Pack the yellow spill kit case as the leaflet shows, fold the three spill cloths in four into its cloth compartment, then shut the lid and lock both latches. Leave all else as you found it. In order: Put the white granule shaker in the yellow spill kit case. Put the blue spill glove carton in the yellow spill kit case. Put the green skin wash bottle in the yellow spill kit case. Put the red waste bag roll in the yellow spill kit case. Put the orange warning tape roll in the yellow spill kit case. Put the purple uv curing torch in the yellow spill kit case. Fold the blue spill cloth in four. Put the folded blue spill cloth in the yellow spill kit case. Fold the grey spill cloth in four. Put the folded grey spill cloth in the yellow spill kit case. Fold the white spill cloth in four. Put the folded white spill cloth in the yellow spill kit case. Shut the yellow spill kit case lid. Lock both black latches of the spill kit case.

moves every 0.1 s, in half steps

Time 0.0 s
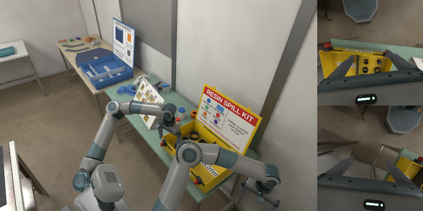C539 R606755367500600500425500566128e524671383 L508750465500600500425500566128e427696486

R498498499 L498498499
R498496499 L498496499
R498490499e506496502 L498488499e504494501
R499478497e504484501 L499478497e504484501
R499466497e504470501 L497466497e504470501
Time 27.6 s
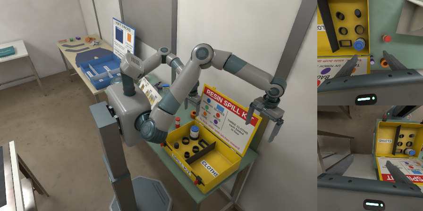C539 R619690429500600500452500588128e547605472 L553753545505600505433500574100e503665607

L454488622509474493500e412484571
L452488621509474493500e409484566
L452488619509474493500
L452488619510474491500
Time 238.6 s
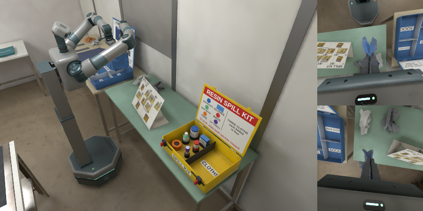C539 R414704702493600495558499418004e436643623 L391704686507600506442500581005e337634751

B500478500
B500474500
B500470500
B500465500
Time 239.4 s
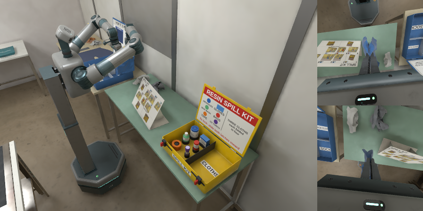C539 R431704678493600495557500418004e452643600 L408704662507600506442499581005e353634728

B500446500
B500443500
B501440500
B501437500
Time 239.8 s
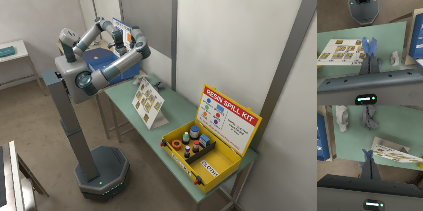C539 R444704659493600495557500418004e465643581 L422704642507600506442499581005e366634709

B500435500
B500432499
B500430499
B500427500
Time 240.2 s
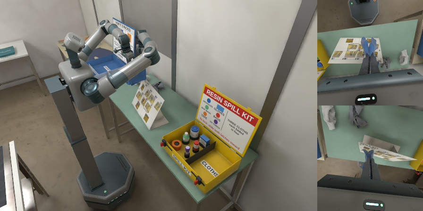C539 R461704636493600495557500418004e481643559 L438704619507600506442499581005e382634687

B500426500
B500424500
B500423499
B500421499
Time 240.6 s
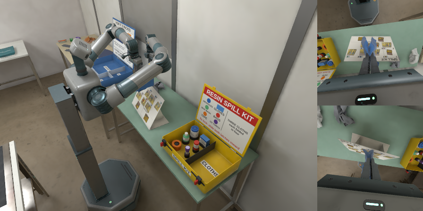C539 R479704610493600495557500418004e499643533 L456704593507600506442499582005e400634661

B500420499
B500420500
B500419500
B501419500
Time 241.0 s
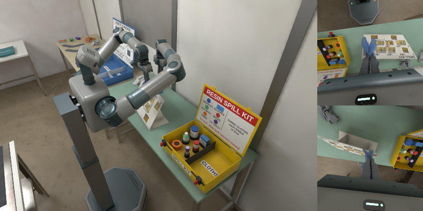C539 R498704582493600495557500418004e518643506 L475704566507600506442499582005e419634634

B501419499
B500420499
B500421499
B500422500
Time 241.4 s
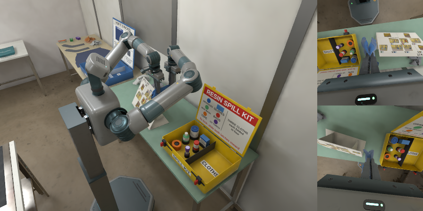C539 R517704555493600495557500418004e537643479 L494705539507600506442499582005e438634607

B500423500
B500424500
B500425500
B500427500
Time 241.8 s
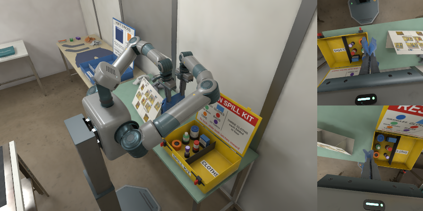C539 R534704530493600495557500418004e555643453 L512704513507600506442499582005e456634582

B500429499
B500432499
B500434500
B500437500
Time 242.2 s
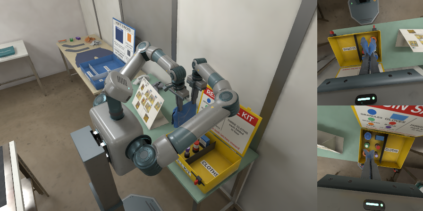C539 R551704506493600495557500418004e571643430 L528704490507600506442499582005e472634558

B501440500
B500443499
B500447500
B500450500
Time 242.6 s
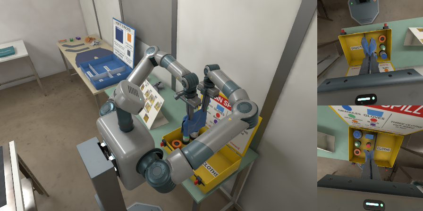C539 R564704487493600495557500418004e584643410 L541705471507600506442499582005e486634539

B501454500
B500457499
B500461499
B500465500
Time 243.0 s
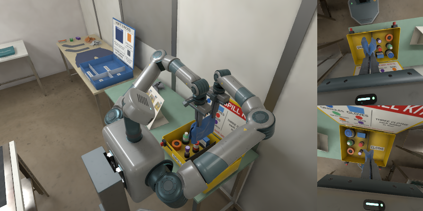C539 R574704473493600495557500418004e594643395 L551704457507600506443499582005e496634524

B500470500
B500474500
B500478500
B500482500
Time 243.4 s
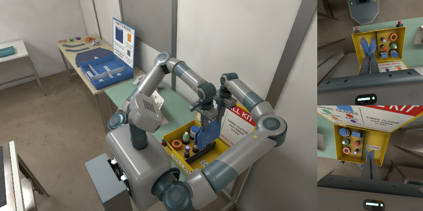C539 R579704465493600495557500418004e601643386 L556704449507600506443499582005e503634515

B500487500
B500492500
B500496500
hold
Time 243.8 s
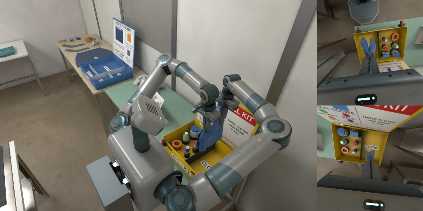C539 R581704462493600495557500418004e603643383 L558704446507600506443499582005e505634512

hold
hold
hold
hold
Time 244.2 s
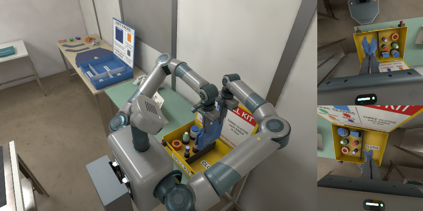C539 R581704463493600495557500418004e603643383 L558704446507600506443499582005e505634512

hold
hold
hold
hold
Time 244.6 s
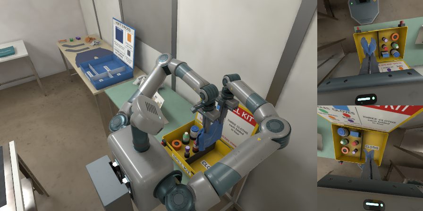C539 R581704462493600495557500418004e603643383 L558704446507600506443499582005e505634512

hold
hold
hold
hold
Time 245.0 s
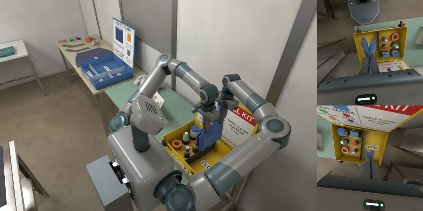C539 R581704462493600495557500418004e603643383 L558704446507600506443499582005e505634512

hold
hold
hold
hold
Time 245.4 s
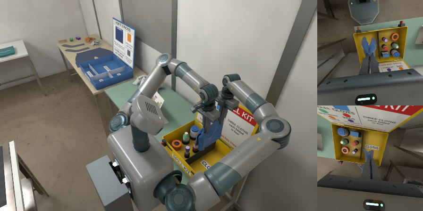C539 R581704462493600495557500418004e603643383 L558704446507600506443499582005e505634512

hold
hold
hold
R499506496 L499506496
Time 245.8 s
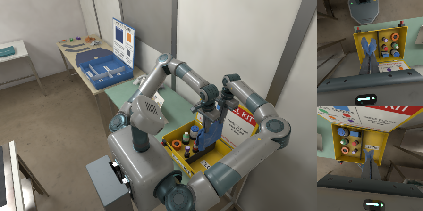C539 R581704462493600495557500418004e603643383 L558704446507600506443499582005e505634512

R503516492 L503516492
R507534486 L507534486
R514552479 L513552481
R519570475 L517570474
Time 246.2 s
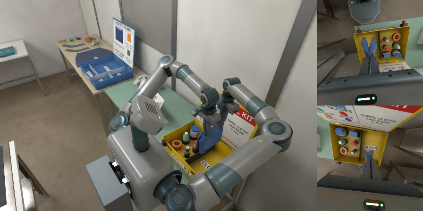C539 R582710461493600495557500418004e605646381 L560710445507600506443499582005e508637511

R525584471500498500500 L522584472
R526590469 L524590468e548548483
R526594469 L524594468
R524592468 L524592468
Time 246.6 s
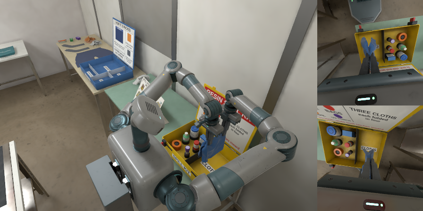C539 R587726456493600495557500418004e609654377 L564726440506600506443499582005e516644508

R524592468 L522592467498498499500
R524592468 L521592469
R522594472 L521592471
R517588474500498500500 L517588474
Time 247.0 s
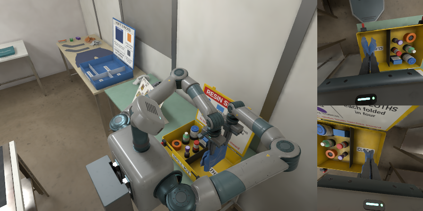C539 R591741451493600495558500418004e613663372 L568741435506600505442499581005e523654505

R513582481 L514582479
R510574484 L508576484e524546487
R506570487 L505572487e521546488
R506570489 L504570489
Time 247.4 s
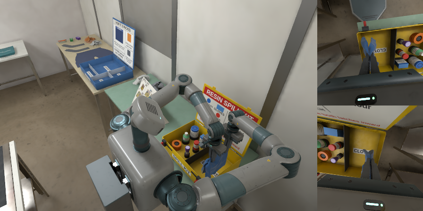C539 R593754448493600494558500419004e615671370 L570754432507600505442500581005e528662502

R506570489 L504570489
R506570489 L506570489
R506570489 L506570489
R503568491e503540499 L503570491
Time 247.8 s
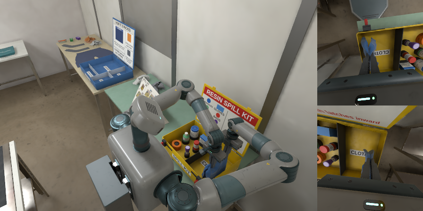C539 R594766447493600494558500419004e616678369 L571766431507600505442500581005e531671500

R503566492e499536502 L501566492e508538496
R501556496499500497500 L499556497497500497500e502542501
R497546501497500497500 L496544501495500496500
R493532508494500494500 L491534507494500494500
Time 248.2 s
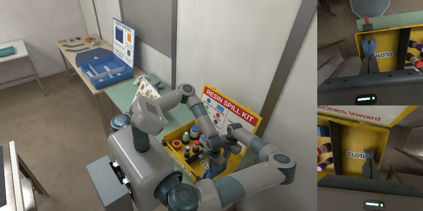C539 R595775446493600493558498419004e616682370 L572775430508600504442501581005e532677499

R487528513492500493500 L488530511492500493500
R486522516490500492500 L486524516490500492500
R485518518490500492500 L485518518488500492500
R485516518490500492500 L483514518487500494500
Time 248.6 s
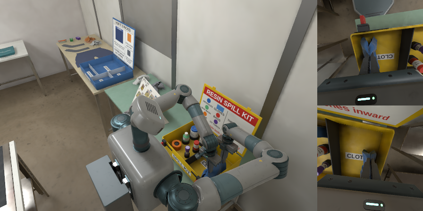C539 R593779449497599488558492419004e613684377 L570780433512599498442509581005e528682504

R486514516490500492500 L486512516489500494500
R489510513494500494500 L488510511493500495500
R493504508496500494500 L491506507
R497502503 L495502502
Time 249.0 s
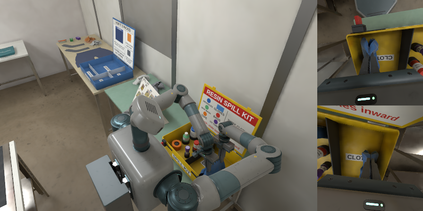C539 R591781451501599484558486419004e610685384 L568781435515599494442513581005e523685510

L497500501498500499500
hold
R498498499
hold
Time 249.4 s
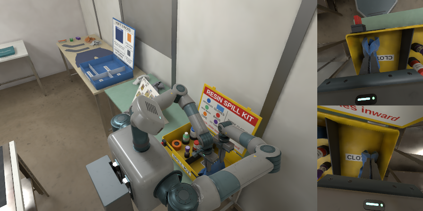C539 R591782451501599484558486419004e610685385 L568781435515599493442514581005e522685510

L497498497
hold
hold
hold
